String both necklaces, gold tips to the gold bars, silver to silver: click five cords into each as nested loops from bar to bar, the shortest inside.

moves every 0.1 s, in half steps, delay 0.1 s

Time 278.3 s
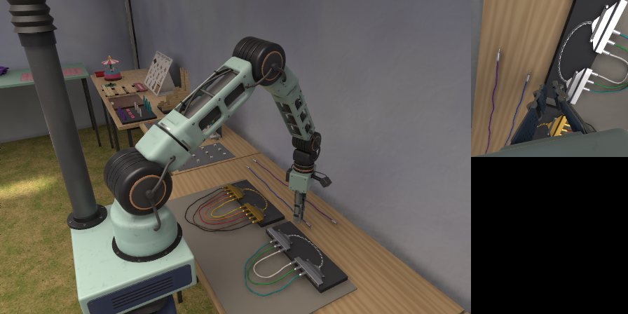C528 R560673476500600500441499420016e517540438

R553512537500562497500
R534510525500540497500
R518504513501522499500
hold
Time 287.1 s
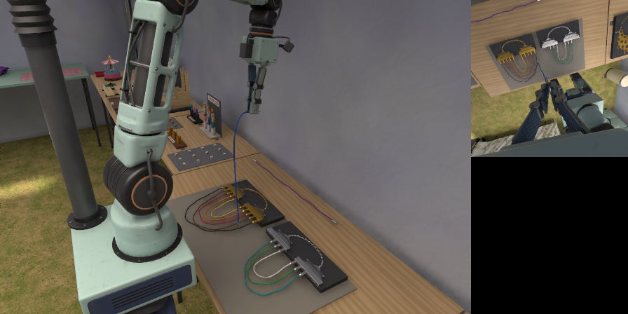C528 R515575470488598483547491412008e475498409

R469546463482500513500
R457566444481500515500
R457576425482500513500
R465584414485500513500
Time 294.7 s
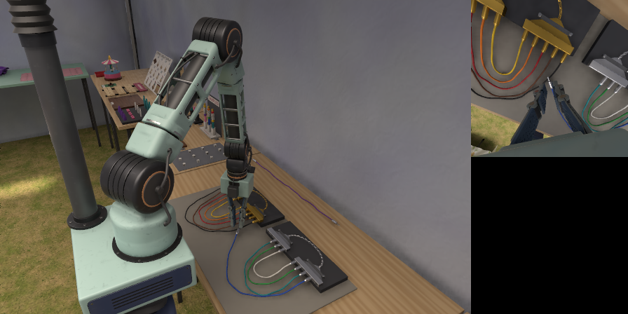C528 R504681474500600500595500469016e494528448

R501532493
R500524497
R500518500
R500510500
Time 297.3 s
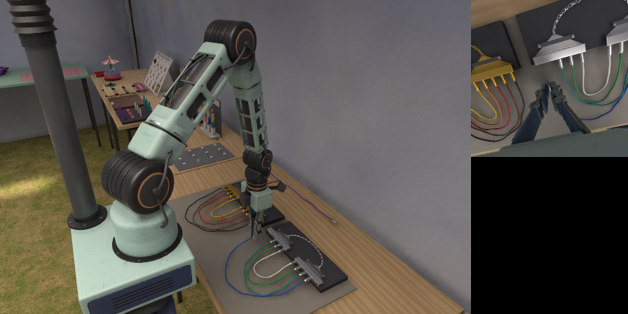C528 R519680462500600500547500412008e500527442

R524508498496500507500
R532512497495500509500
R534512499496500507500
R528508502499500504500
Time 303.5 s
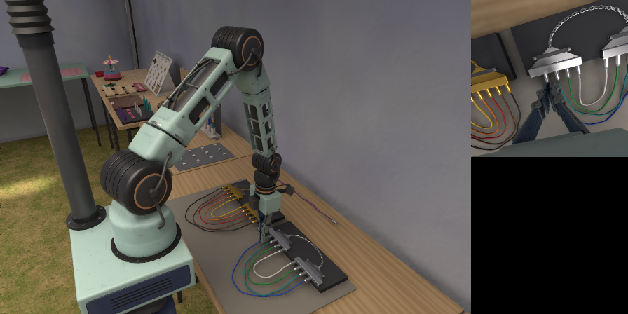C528 R526683461500600499547499412003e505530441

R522498512505502494500
R504500504503500497510
R501500501501500499507
R501500501
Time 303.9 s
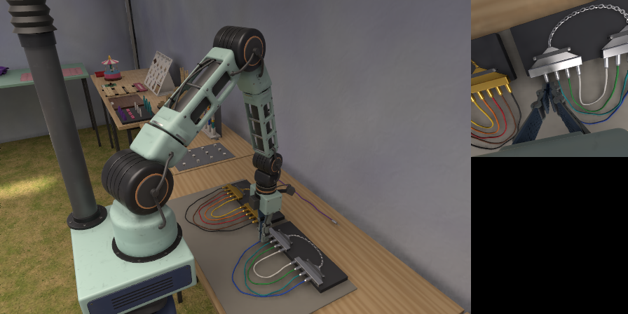C528 R526683460499600499547500412011e505530441

hold
R499496501
R501484501
R507468504500500500503
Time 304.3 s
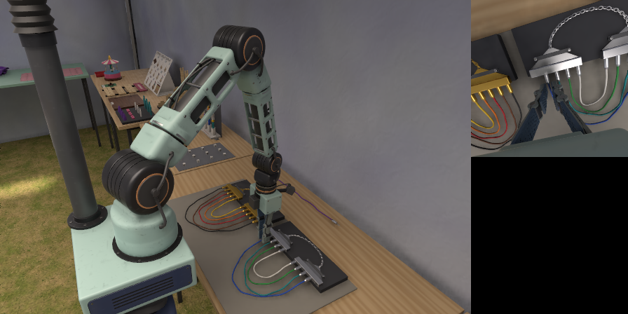C528 R526681461500600500547500411013e504529440

R520454510
R529450516
R520468510
R507490504
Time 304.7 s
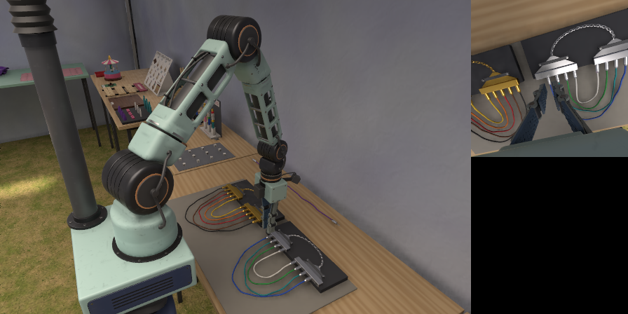C528 R530672463500600500547500411016e502523437

R501500501
hold
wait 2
R514498505500510500500
R532496513500522500500
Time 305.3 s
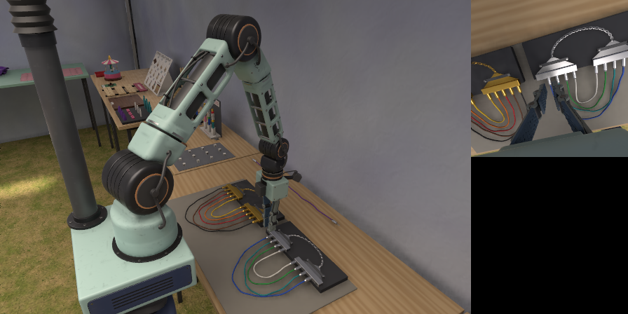C528 R531672463500600500546500411016e502524437

R559496522500542500500
R585494532500560500500
R601494538500570500500
R611496542500576500500
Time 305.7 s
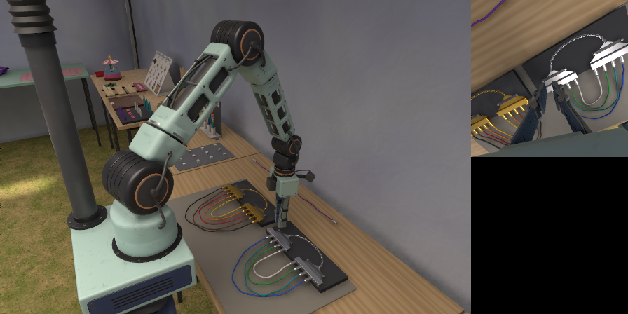C528 R549671470500600500504500400016e506530440

R611502542499578499500
R612506541499578499500
R614510542500578497500
R611514542501576496500
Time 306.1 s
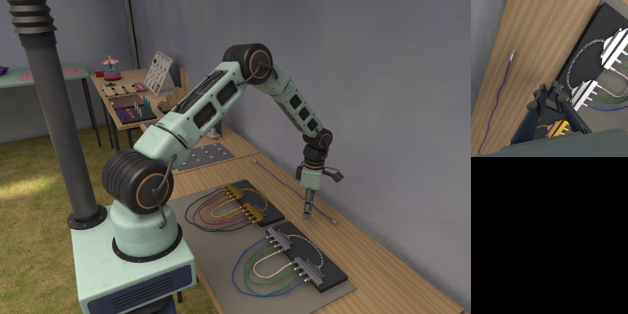C528 R570671478499600499454499411016e513547447

R605516539501572496500
R595518536501564499500
R572514525501548499500
R546510515501532496500
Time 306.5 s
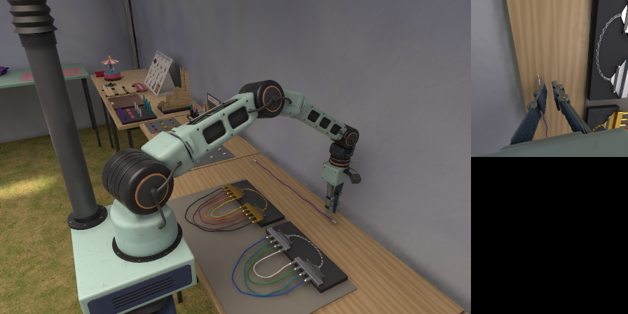C528 R591675485498600499416498445016e522572448

R524504509501516496500
hold
R503500500
hold
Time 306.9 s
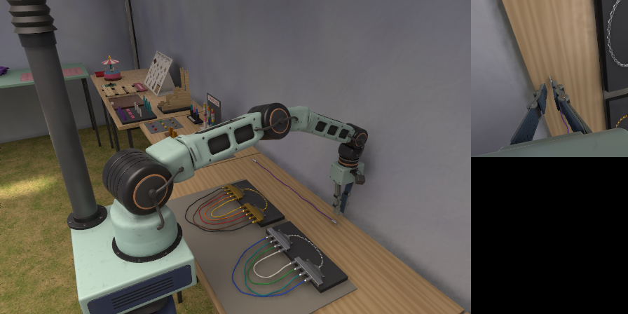C528 R596676487500600500411500454016e523576447

R499500501
R497510503500498500500
R496518504
R490534507500496500500
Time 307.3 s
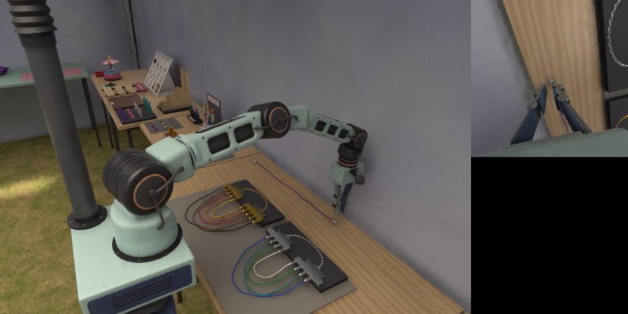C528 R595677487500600500411500454016e523577447

R488542510500494500500
R489542509500494500500
R495534506
R497526503
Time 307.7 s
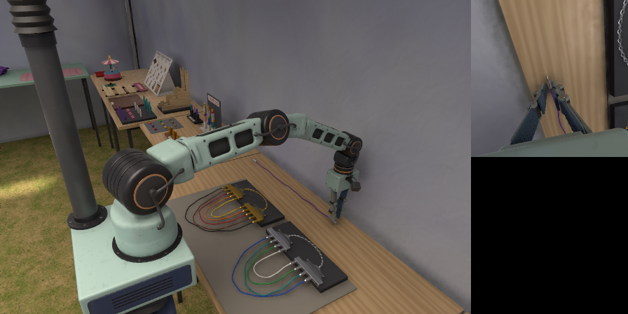C528 R593685489500600499413500450016e523583448

R500520500
hold
R500504500
hold
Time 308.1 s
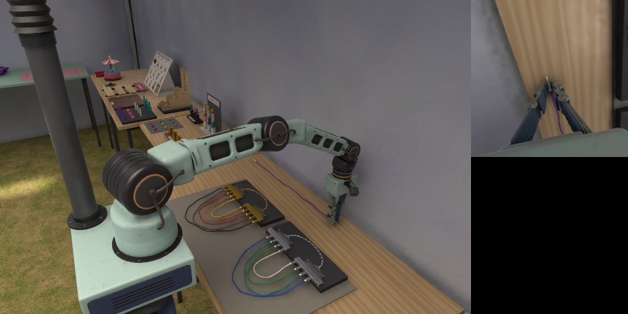C528 R593688489500600500413500450016e523585448

R500504500500498500484
hold
hold
hold
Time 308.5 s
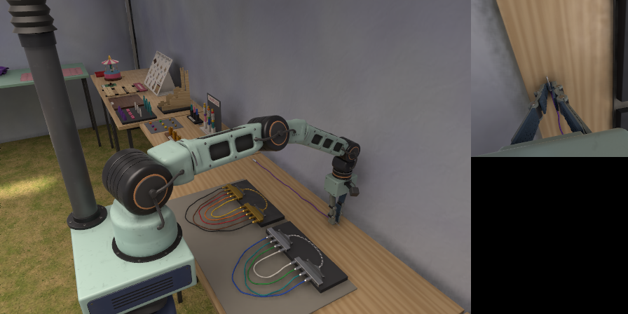C528 R593688489500600500414500450009e523585448

hold
hold
R499502499
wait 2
R499486499
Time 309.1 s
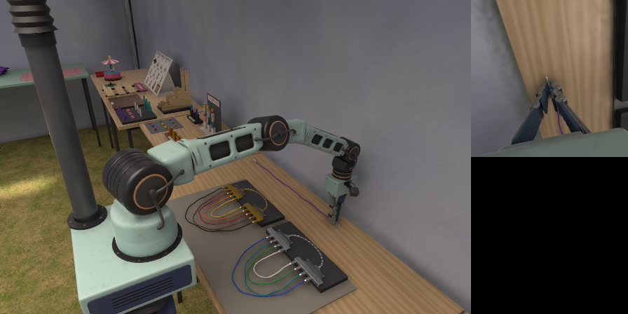C528 R593688489500600500414500450008e523585448

R499464499
R501424501500492500500
R500396500500484500500
R500376500500478500500
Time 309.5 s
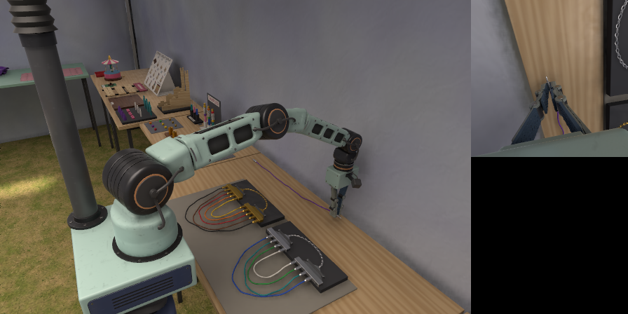C528 R593674489501600500417501445008e521572448

R500370500501474499500
R500366500503472497500
R499366499504472493500
R497364500504472490500
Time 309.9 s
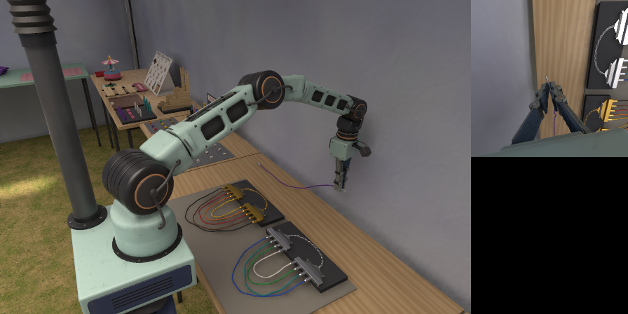C528 R593645489504600503430505429008e516550446

R497364500504474490500
R497366500504474490500
R499366499505472488500
R499364499507472487500
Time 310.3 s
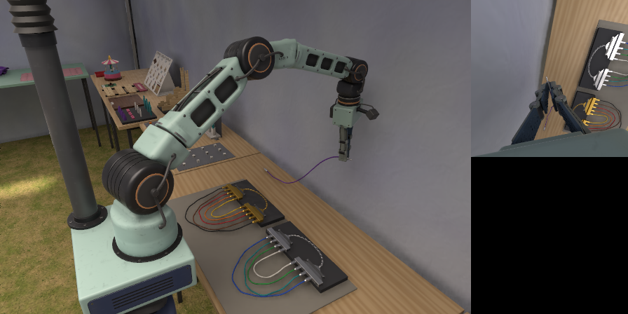C528 R592615489512599509447514416008e508532440

R497366497505474486500
R496366499505474483500
R494366500506474479500
R494366500508472477500
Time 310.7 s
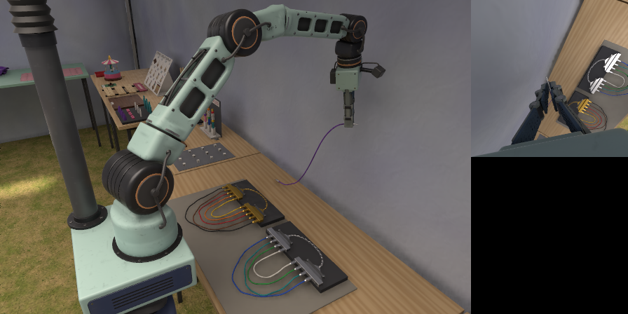C528 R591585489523596516468523408008e500518432

R493366507507468474500
R492384536503452467500
R487404567496436463500
R488426584491430459500
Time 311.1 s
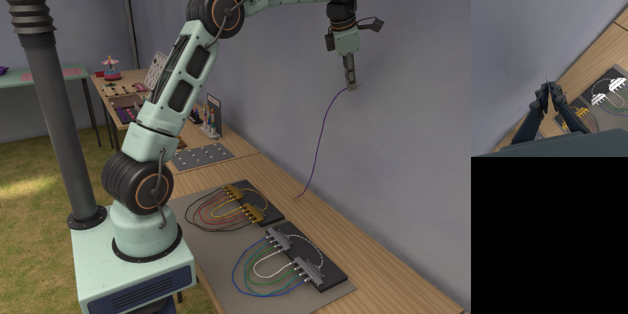C528 R589559496537588529509527404008e492511426

R489448580491434462500
R491464560496450469500
R493478537500470476500
R496492516501486487500
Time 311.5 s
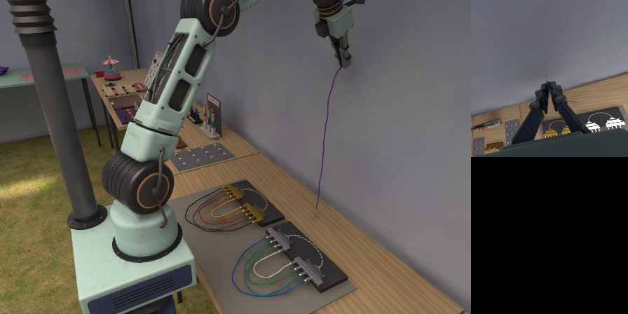C528 R587550510545580540550515415008e490509426

R499498504
R501500501
hold
hold
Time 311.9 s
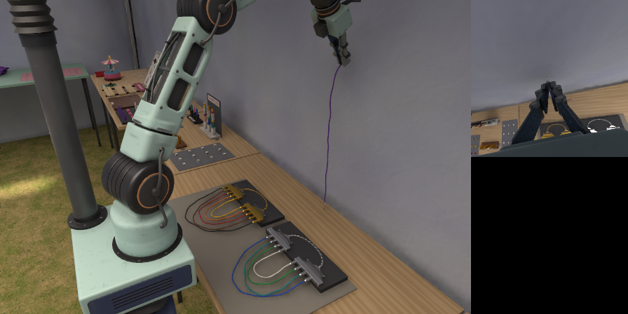C528 R587550510545580541550515415008e489509426

R499490499503500497500
R496478496504500496500
R490460493504500496500
R484452491
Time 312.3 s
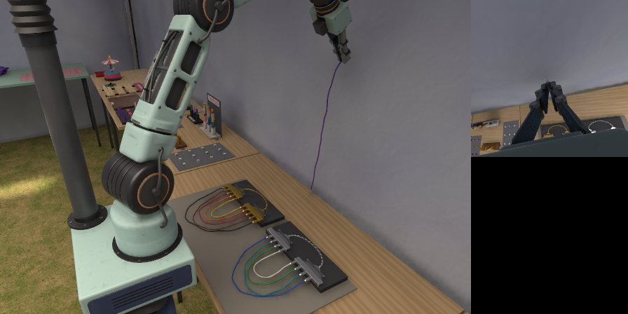C528 R586545509547577543551516415008e487507424

R478452488
R472458486499500504500
R465472482496500507500
R458488478492500512500
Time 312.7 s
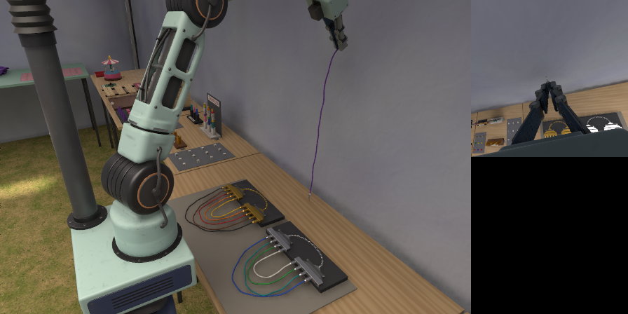C528 R580536506545579542550516415008e484505421

R451498474488500513500
R445500471485498516500
R436502466484498521500
R430504463483500522500
